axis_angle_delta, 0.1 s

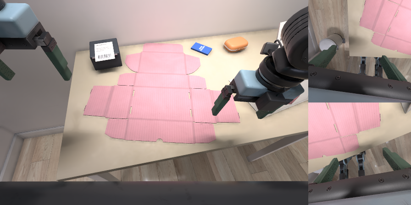R 391 -217 940, -1 7 -100, -4 -100 -7, 110. L 415 240 1053, 0 1 -100, 0 -100 -1, 110. Base. Head 0 56. Camera 194 0 1274, 56 0 -83, 0 -100 0

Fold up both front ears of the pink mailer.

right position: -0.1 0.0 -3.7; rotation: 0.96 0.29 0.01 0.5; gripper: 7.3
left position: -0.2 -1.5 -4.3; rotation: -0.86 0.11 -0.50 1.2; gripper: 7.0
base: 0.0 0.0 0.0
head: 0.1 0.0
